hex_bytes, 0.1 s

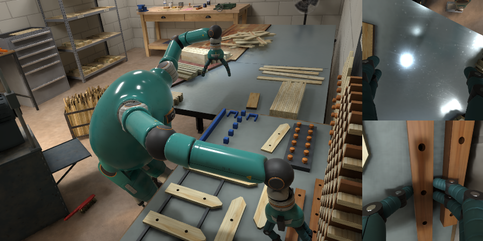R 225 654 433, 19 98 -10, 87 -22 -45, 28, tips 0 -23 146, 12 23 147, -12 23 147. L 153 547 1446, 0 100 0, -99 0 14, 126, tips 0 75 145, 12 -74 147, -12 -74 147. Base. Camera 691, -5 50 86, 100 9 0

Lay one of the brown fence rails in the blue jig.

7FB8037F6800800800E9780086E7D38007AB7E68007AE7E8800800800800800800000800800800800800800800800800800800800
